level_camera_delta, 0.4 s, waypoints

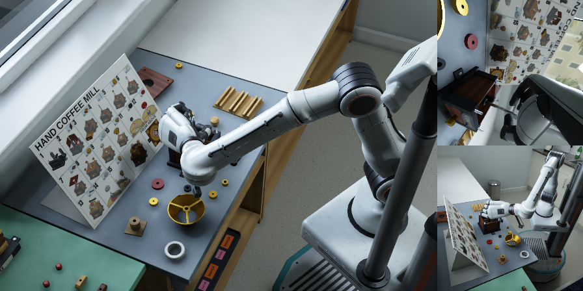R -78 1239 1206, 39 38 84, -91 1 42, 12, tips 24 43 154, 25 90 157, 9 62 105, -14 58 92, -31 57 82. Base. Camera 1389, 0 74 67, 100 1 0

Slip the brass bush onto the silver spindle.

R500489500500500500499t500500500i500500500m500500500r500500502l501499502 B500500500
